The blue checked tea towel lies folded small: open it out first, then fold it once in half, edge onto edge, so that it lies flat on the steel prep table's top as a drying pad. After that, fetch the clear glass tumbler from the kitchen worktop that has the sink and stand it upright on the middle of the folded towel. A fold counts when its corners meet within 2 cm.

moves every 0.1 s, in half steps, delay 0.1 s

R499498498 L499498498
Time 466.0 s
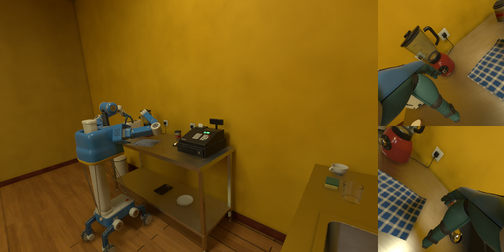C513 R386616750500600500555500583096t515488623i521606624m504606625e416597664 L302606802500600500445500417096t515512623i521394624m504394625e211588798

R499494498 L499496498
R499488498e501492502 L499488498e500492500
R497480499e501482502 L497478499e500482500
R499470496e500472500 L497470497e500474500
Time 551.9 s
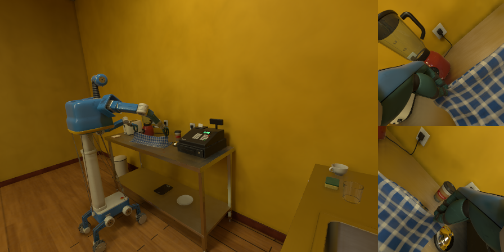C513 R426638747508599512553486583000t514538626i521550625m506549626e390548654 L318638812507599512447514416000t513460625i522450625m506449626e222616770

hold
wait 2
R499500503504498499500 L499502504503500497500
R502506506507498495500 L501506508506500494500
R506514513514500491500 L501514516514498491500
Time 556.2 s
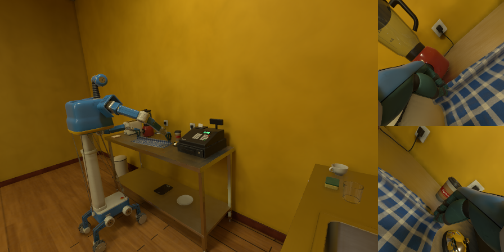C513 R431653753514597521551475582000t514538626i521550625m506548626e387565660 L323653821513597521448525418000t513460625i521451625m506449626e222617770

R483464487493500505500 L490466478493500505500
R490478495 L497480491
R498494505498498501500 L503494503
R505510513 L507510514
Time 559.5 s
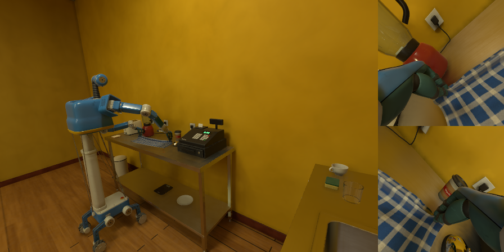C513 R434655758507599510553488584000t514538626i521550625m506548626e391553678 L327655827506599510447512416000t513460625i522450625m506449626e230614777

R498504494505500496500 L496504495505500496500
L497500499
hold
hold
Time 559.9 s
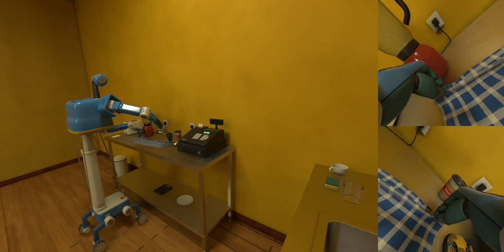C513 R434656757509599513553484583000t514538626i521550625m506548626e390559673 L327656827508599513447515416000t513460625i522450625m506449626e229615775

hold
hold
hold
hold
R498498501 L496498501
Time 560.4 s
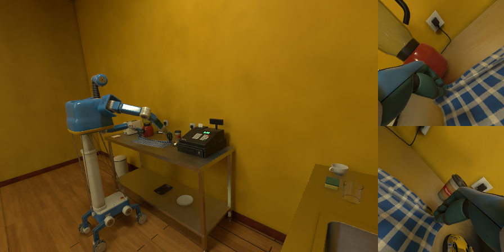C513 R434656757509599513553484583000t514538626i521550625m506548626e390559673 L327656827508599513447515416000t513460625i522450625m506449626e229615775

R499500503 L497500503
R501500504 L495502504
R503500503498500501500 L496504506
R503502501 L496506506
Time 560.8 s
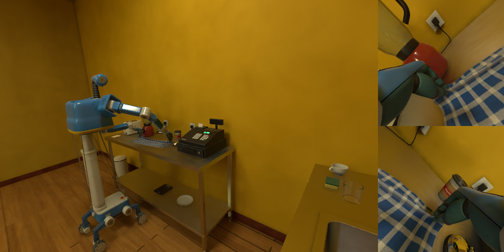C513 R434656758509599513553484583000t514538626i521550625m506548626e390559674 L327656827508599513447515416000t513460625i522450625m506449626e229615775

R503506501501500502500 L495506504
R500510500504498499500 L494508502501500497500
R497510499505500496500 L496512499505502496500
R496510495505500496500 L497510497505502496500
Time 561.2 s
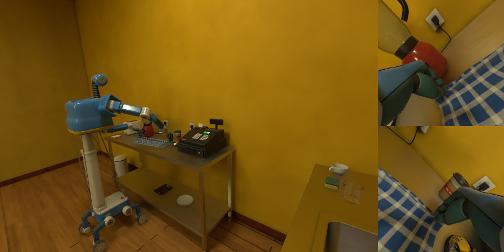C513 R435658759508599513553485584000t514538626i521550625m506548626e389561676 L326658828508599513447516416000t513460625i522450625m506449626e229615775

R497506497505500496500 L497508497503500497500e498500501
hold
L496500501502500499500
hold
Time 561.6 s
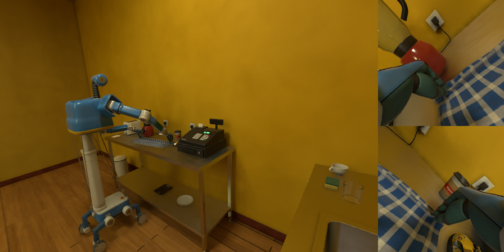C513 R435661758510598517552480583000t514538626i521550625m506548626e388566673 L326661828511598516447519417000t513460625i522450625m506449626e227615774

hold
hold
R494498502491500505500 L498496501491500505500
R491502503481500513500 L499496503483498512500
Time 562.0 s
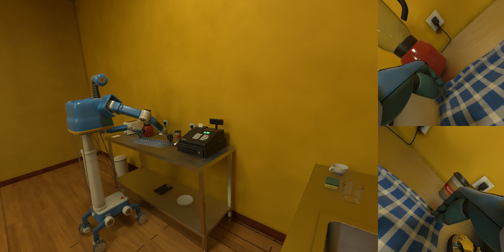C513 R435661758510598517552480583000t514538626i521550625m506548626e388566673 L326661828511598516447520417000t513460625i522450625m506449626e227615774

R495500504477500514500 L500496506479498514500
R501496502479500512500 L502496506479500514500
R504494501481500511500 L501496502479500514500
R504490499480500509500 L499496498482500510500
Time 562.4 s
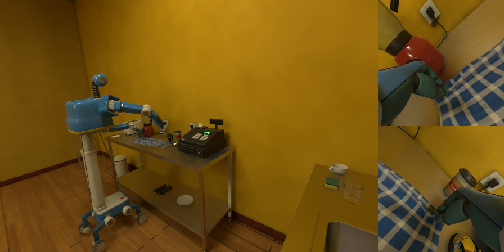C513 R434661759501600503553497585000t514538626i521550625m506548626e389553691 L326661828501600503447503415000t513460625i522450625m506449626e232613779

R503488497487500505500 L497496499489500506500
hold
R497500491
L499496496
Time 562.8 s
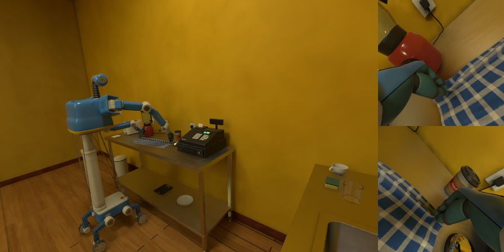C513 R435660759496600494553507584000t514538626i521550625m506548626e386548704 L326661828496600494447493416000t513460625i522450625m506449626e236611781

hold
hold
R497498497
R496500495
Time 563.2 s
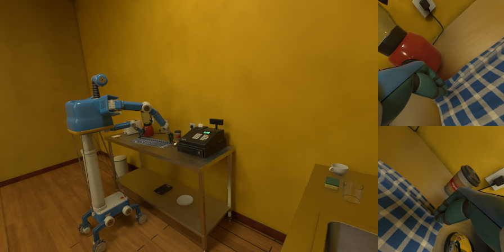C513 R435660758496600494553507584000t514538626i521550625m506548626e386548704 L326660828496600494447493416000t513460625i522450625m506449626e236611781

hold
hold
hold
R497496499t504529487i498484492m499491494 Lt505473488i498516492m499509495
R498494501502500499500t502512495i500497498m499503498 L498496501502500499500t503489495i499502498m499498498
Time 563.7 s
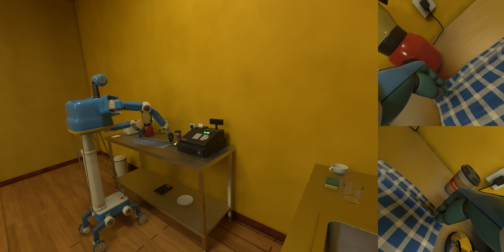C513 R435661758496600494553507585000t514538626i521550625m506548626e386548704 L326660828496600494447493415000t513460625i522450625m506449626e236611781

R499494503t501494499i500512501m499513500 L499496503501500497500t502507499i500488500m499489500
R500494500503502497500t501488499i500516501m500516500 L498496501503500497500t502513500i500485501m500489500
R496492501505502496500t501485499i499518500m500514500 L498494501505500496500t502516500i500483500m500486500
R496490499505500496500t500491500i499509499 L500490500507502495500t501510500i500491500m500492500
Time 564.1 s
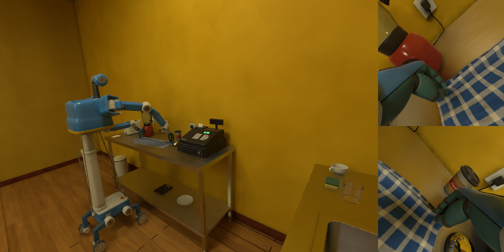C513 R436660759497600496554505584008t515536624i522558626m504559625e386548703 L327660828497600496447495415008t515464624i521441626m504441625e235612781

R495482498511500494500t500497500i499502499m500503500 L497478497511502494500t500503500i500498499m500496500
R492470496516500492500 L494468494516500490500
R492460488518500490500 L489462487517500488500m500501500
R491456486516500490500 L487460481514500491500
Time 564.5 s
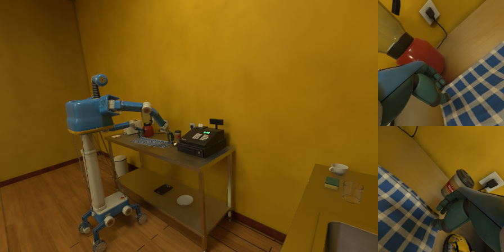C513 R435657759501600503554497584025t515527624i521567625m504567625e390549690 L327657829502600504446504416026t515473624i521433625m504433625e232613779

R493460486512500492500 L486466479511500494500
R490470491507500495500 L488476483
R492484496 L491488493501500497500
hold
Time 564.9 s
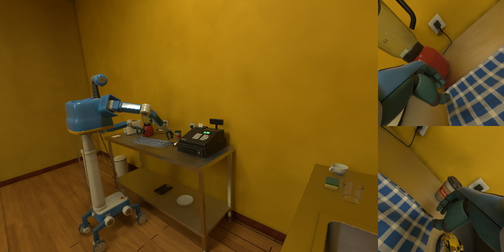C513 R434650756508599511553487583025t515527624i521566625m504567625e392551673 L325650825507599512447514416025t515473624i521433625m504434625e227614776

hold
hold
hold
hold
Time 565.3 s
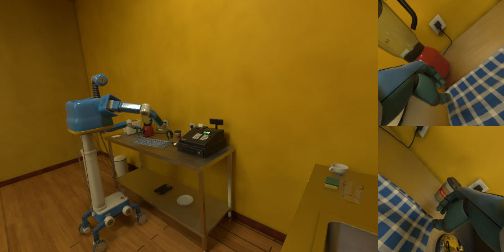C513 R434649756507599511553487583025t515527624i521566625m504567625e392551673 L324650825508599511447514416025t515473624i521433625m504434625e226615776

L497496497
R496494499 L497496497
hold
hold
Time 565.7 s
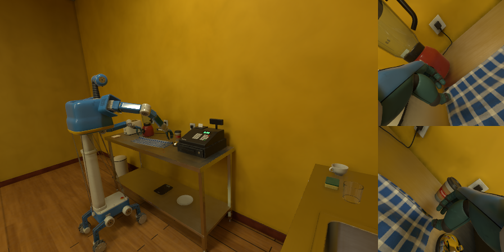C513 R434649756507599511553487583025t515527624i521566625m504567625e392551672 L324649824508599511447514416025t515473624i521433625m504434625e226615775

hold
R498498501500506500500t500505500i500496500m500495500e501500508 L498498501t500495500i500504500m500505500
R498498501501514502500e499500511 L501498502502500499500e503498508
R497498503499522503500t500505500i500496500m500495500 L501500504504500499500t500495500i500504500m500505500
